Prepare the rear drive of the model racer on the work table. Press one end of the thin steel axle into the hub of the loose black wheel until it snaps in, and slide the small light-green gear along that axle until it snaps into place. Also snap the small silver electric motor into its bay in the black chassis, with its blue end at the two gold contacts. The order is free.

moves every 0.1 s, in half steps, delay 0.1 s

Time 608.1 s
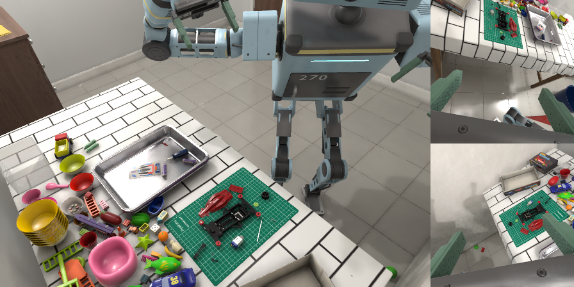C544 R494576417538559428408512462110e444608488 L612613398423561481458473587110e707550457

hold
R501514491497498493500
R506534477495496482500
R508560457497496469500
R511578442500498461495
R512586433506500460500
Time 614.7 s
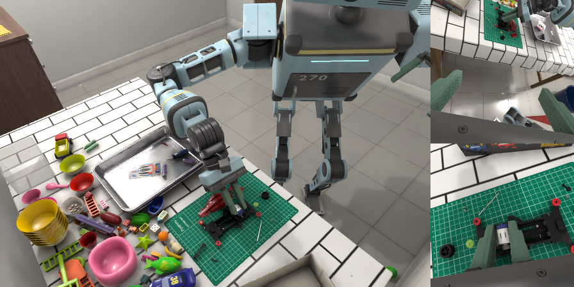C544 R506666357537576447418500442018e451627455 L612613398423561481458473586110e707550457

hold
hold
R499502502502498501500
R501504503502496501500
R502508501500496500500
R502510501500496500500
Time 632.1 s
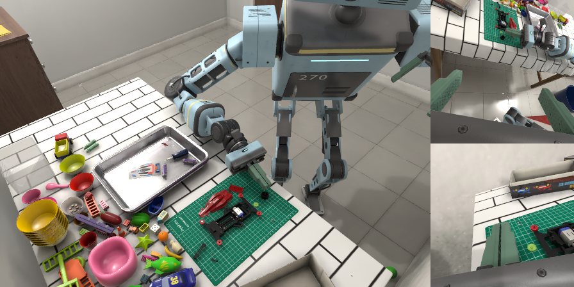C544 R526661373550519416414499449001e457657484 L612613399423561481458473587110e707550457

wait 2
R500508500502500501500
R500502500
R500500500500500500500
R500500500500500500515
hold
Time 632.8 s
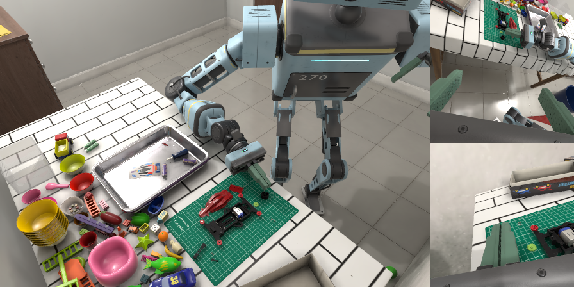C544 R526661373550518416414499449002e457657485 L612613398423561481458473586110e707550457

hold
hold
R499498502
R493494510
R489486516
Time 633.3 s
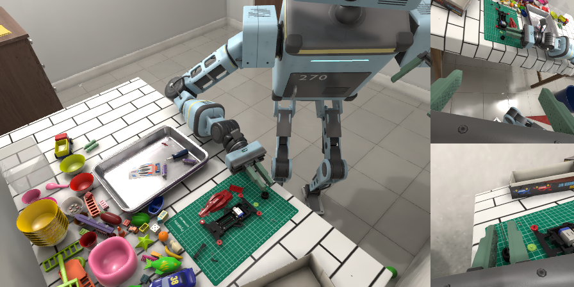C544 R525661374550519416414499449015e457656485 L612613398423561481458473587110e707550457

R492468512503500502500
R498450503509500504503
R499448497523500513500e481460458
R499454497536500522504e489468434
R502464501545500526500e506490417
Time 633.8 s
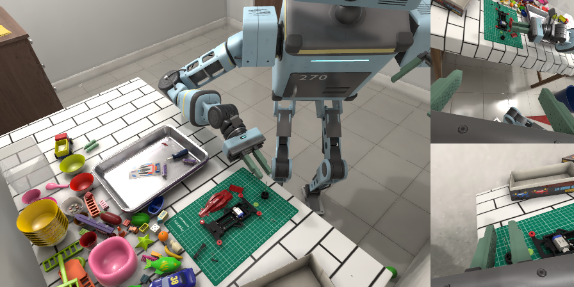C544 R524651375548533419414499449022e453649482 L612613398423561481458473586110e707550457

R502478504547500527500e524506402
R502488504547500527503e535510393
R501492503548500528500e535488386
R498492503550502530503e535466386
R497492505550508530500e540458392
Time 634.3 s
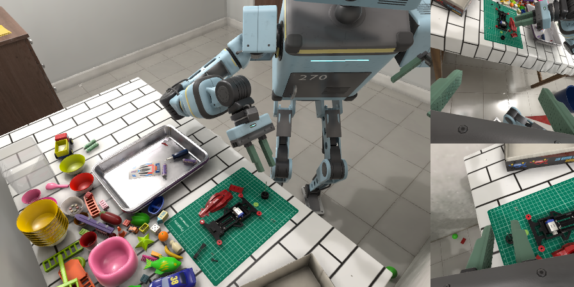C544 R524646376532578446414500449028e460645450 L612613398423562481457473586110e707550457

R498494503547518527500e535442407
R498498496530536516500e512434443
R495502489511552505500e500442471
R494504488497560501500e495458487
R495506489488562499500e501474488
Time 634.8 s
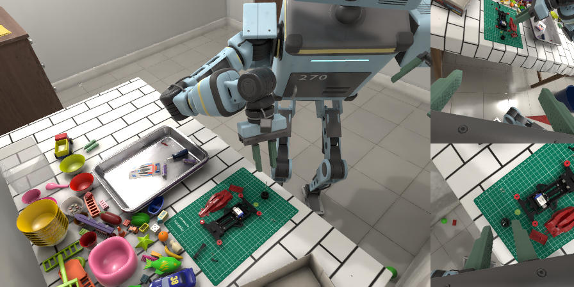C544 R523646374506591460401500484028e463631435 L612613398423562481458473587110e707550457

R495510489483562500500e506482487
R495512489482562502500e514484480
R494514491482560502500e516478477
R494516491482560505500e518466471
R491518492482560509500e525460464
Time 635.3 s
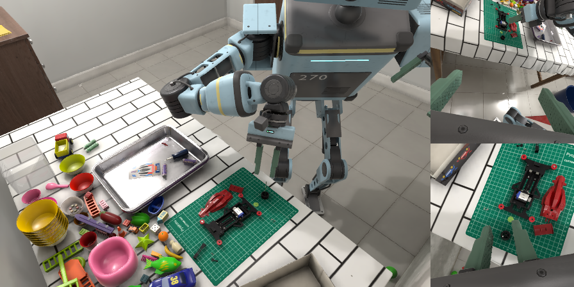C544 R522649372481584450406500535028e465627431 L612613398423561481458473586110e707550457

R491524492480558511500e532464461
R490540490481554514500e539478461
R486554488481546516500e542490463
R486560488488526511500e524494480
R490554490e506496495
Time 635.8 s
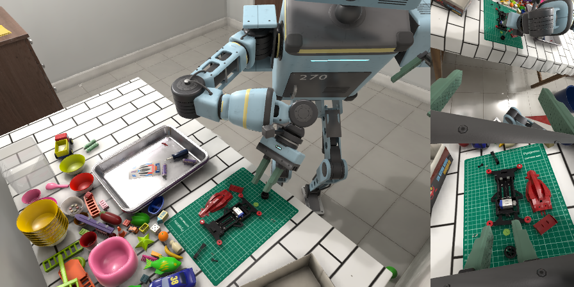C544 R518661369447571454434500575028e475619420 L612613398423561481458473586110e707550457

R495534494500502500500e498492499
R498516496e498490499
hold
R500502500
hold
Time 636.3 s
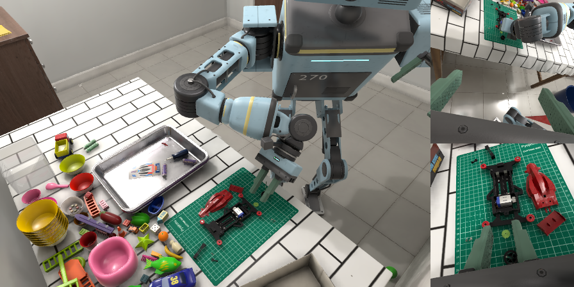C544 R517666368446571454435500576028e475618420 L612613398423561481458473586110e707550457

hold
R497512498500494500492e495492504
R493526495500492500500e492486504
R492528494500492500500e495492504
R495526497501494498500
R498518499
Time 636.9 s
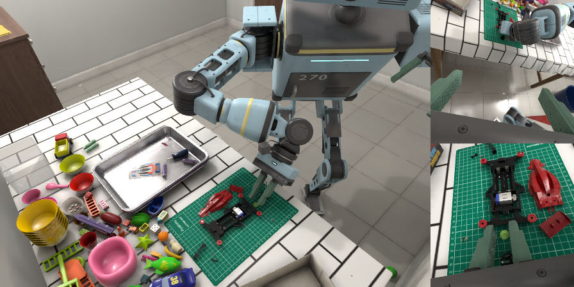C544 R516671367449571451431500572020e474616421 L612613398423561481458473586110e707550457

R498514499
R501508498
hold
R500502500
R500502500500500500480
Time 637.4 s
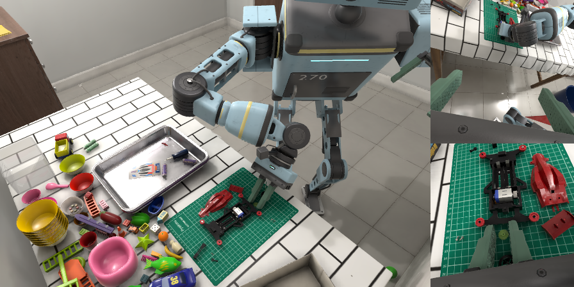C544 R516673367449571451431500572020e474617421 L612613398423561481458473587110e707550457

hold
hold
hold
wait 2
R500482500
R501458503
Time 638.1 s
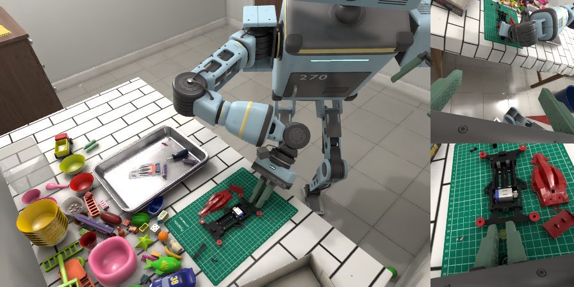C544 R516673367449571451431500572012e474617421 L612613398423561481458473586110e707550457

R505432506500498500500
R509420511500494500500e492444504
R515416520500488500500e493430507
R523426530500482500500e489442512
R534452538499472502500
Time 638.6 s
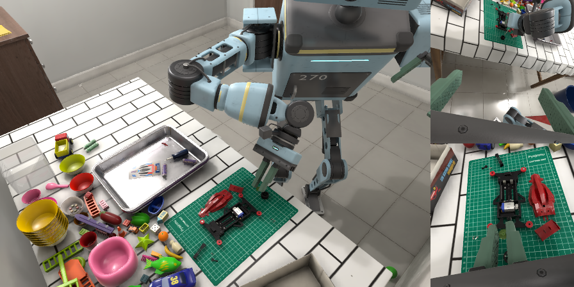C544 R518656369452571449427500568012e472606422 L612613398423561481458473587110e707550457

R539482542499464502500
R525512524500472500500
R507532505500486500500
R501528496500494500500
R501514496
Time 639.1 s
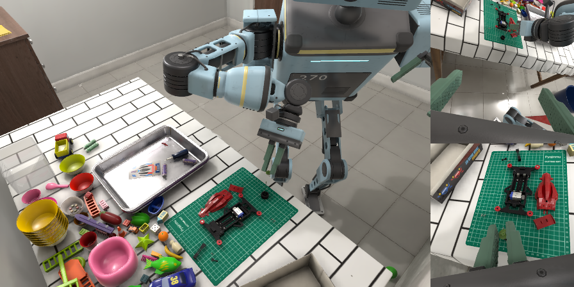C544 R525654377465570438413500549012e469605425 L612613398423561481458473586110e707550457

hold
R498502499
hold
hold
R494500491
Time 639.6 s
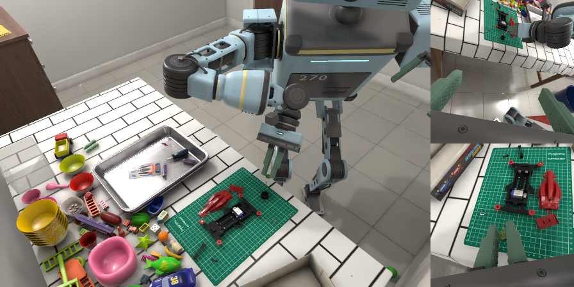C544 R525655376466571438412500548012e469605425 L612613398423561481458473586110e707550457

R488502482
R490504483501500498500
R496506492
hold
R502504501
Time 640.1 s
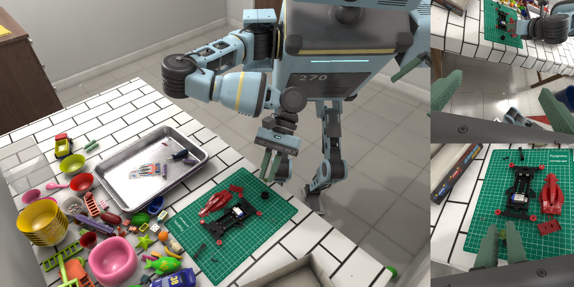C544 R523655373466571438413500549012e468606426 L612613398423561481458473586110e707550457

hold
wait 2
R500500500
R500502500
R500504500
R500506500
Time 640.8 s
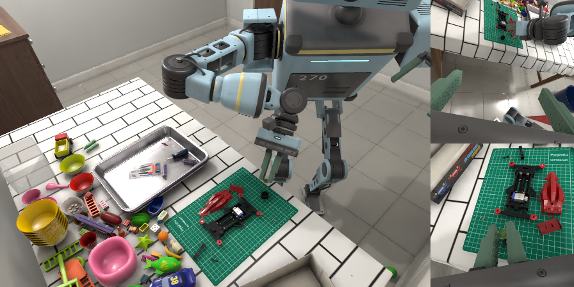C544 R523656373466571438413500548012e468606426 L612613398423561481458473586110e707550457

R500508500
R500510500
Re504496498
R500508500
hold
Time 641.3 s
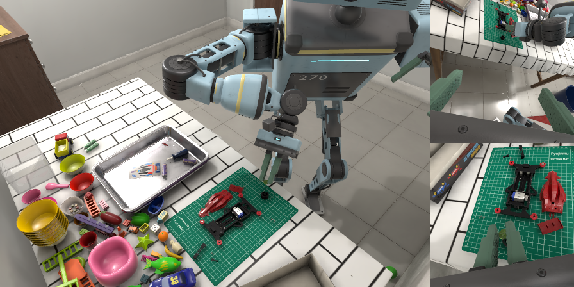C544 R523657373466570438413501548012e469606426 L612613398423561481458473587110e707550457

hold
R499508502502486501500
R500508500502474501500
R500508500503468499500
R500508500503466499500
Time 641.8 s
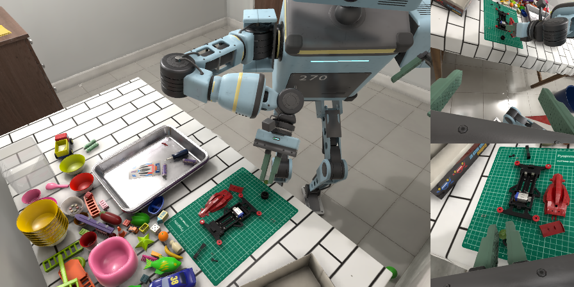C544 R524657373472570435408500540012e466606429 L613613398423561481458473587110e707550457

R501502498500468500500
R500500500500470500500
R500500500500480500500
hold
hold
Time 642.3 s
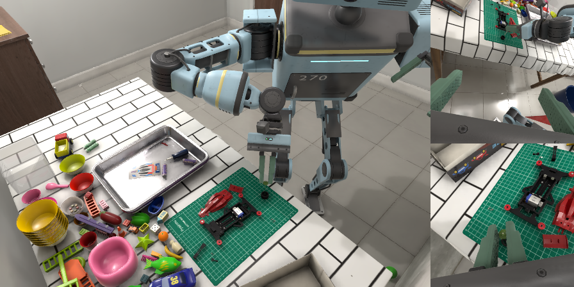C544 R524658373490571430401500514012e458607438 L612613398423561481458473587110e707550457

hold
hold
R500506500
R502512501e502496497
R502514501e502498497
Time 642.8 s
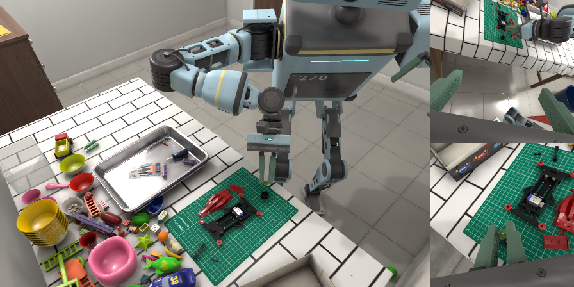C544 R524659373490571430401500514012e458607438 L612613398423561481458473586110e707550457

R500512500
R500512500503500499500
R499514502
hold
hold
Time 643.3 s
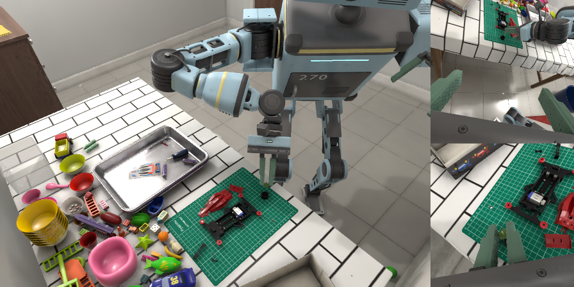C544 R524660373490571430401500514012e459607438 L613613399423561481458473587110e707550457

R498516499
R498518499
R499520502
R499520502
hold
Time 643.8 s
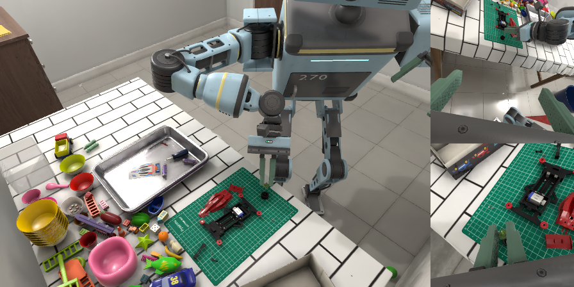C544 R524661373490570429401500514012e459608438 L613613399423561481458473587110e707550457

hold
R497510501
R498502503503500499500
R499500502
R500500500500500500514
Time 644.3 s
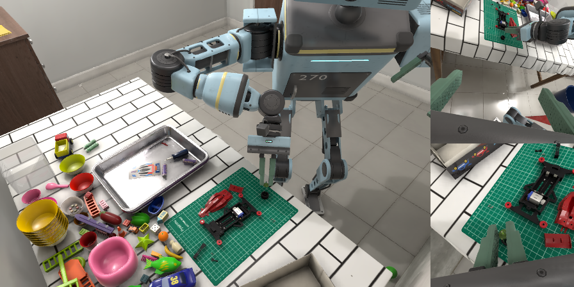C544 R524660373490571430401500514012e458608438 L612613398423561481458473586110e707550457

hold
hold
hold
R499498502
R500484510
R502468521
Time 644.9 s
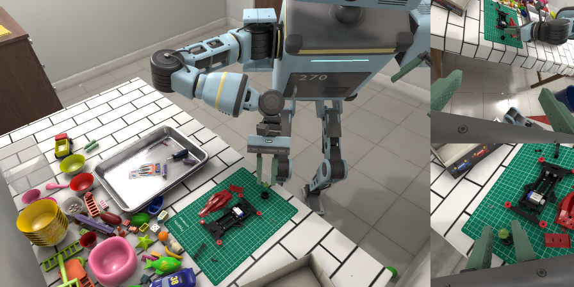C544 R524660374490571430401500514026e458608438 L612613398423561481458473587110e707550457

R501458520
R495452514500496500532
R483436510498488499500e474470548 Le498500499
R474422513496478499540
R465416515494472501531
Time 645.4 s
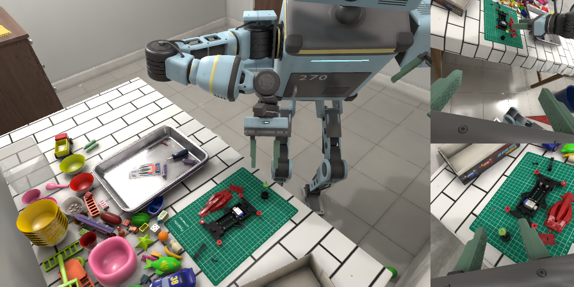C544 R521643379497569428400500505060e452601449 L612613398423561481458473586110e707550457

R464422514494470501500
R470434508496478499500
R477454506498488499500
R488474504
R494488501
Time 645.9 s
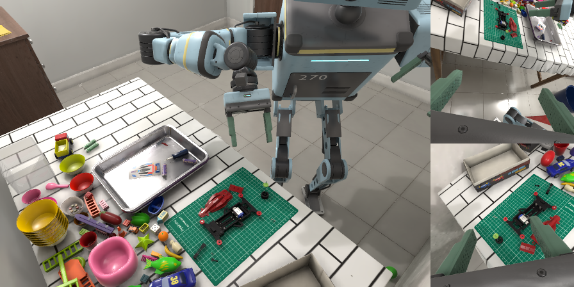C544 R514628381509567427401500488077e447601465 L612613398423561481458473587110e707550457

hold
hold
hold
R500500500
hold
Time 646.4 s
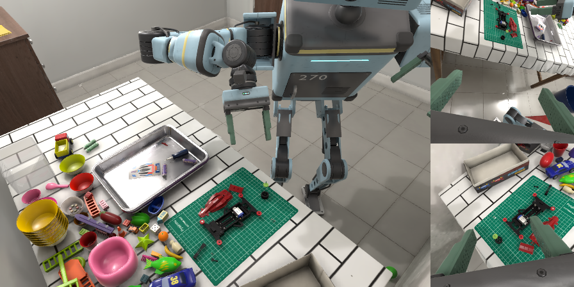C544 R514628381509567427401500488077e447601465 L612613398423561481458473586110e707550457

hold
hold
hold
hold
hold
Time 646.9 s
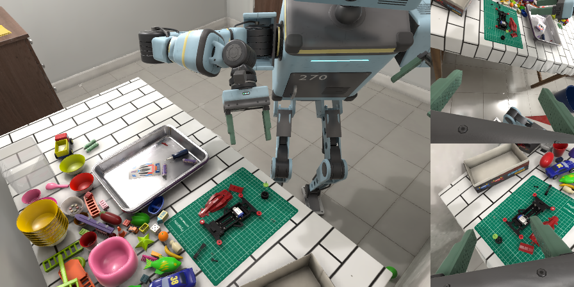C544 R514628381509567427401500488077e447601465 L612613398423561481458473586110e707550457

done
